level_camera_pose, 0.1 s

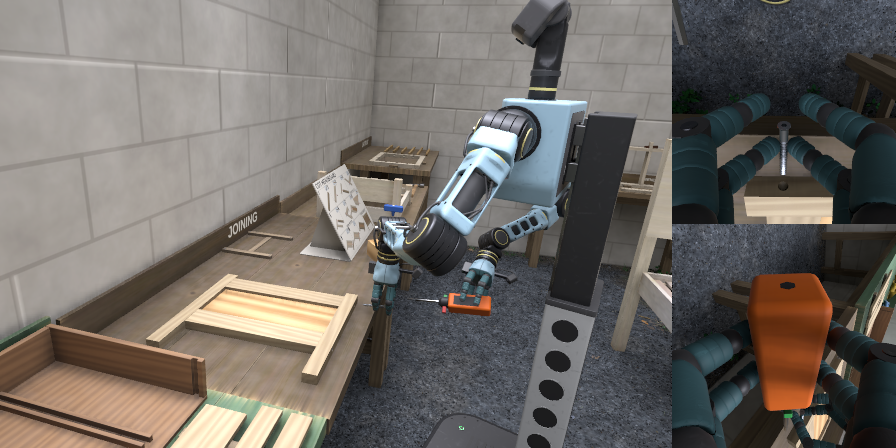R 383 549 1052, -44 58 -69, -27 -81 -52, 34, tips 18 -23 129, 19 27 131, -19 27 131, -19 -23 129. L 153 573 1068, -2 100 0, -26 0 -97, 20, tips 19 18 131, 19 -18 131, -19 -10 129, -19 10 129. Base. Camera 1376, 1 31 95, 100 -4 0
R596637513456558431473419448034t500500500i500500500m500500500r500500500 L538643517498600500474500403020t500500500i500500500m500500500r500500500 B500500500

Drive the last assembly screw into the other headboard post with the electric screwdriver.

R596642502456556430485418444019t500538477i501444454m501444454r501551459 L538643517497600501474500403020i500500499m500501499r500498499
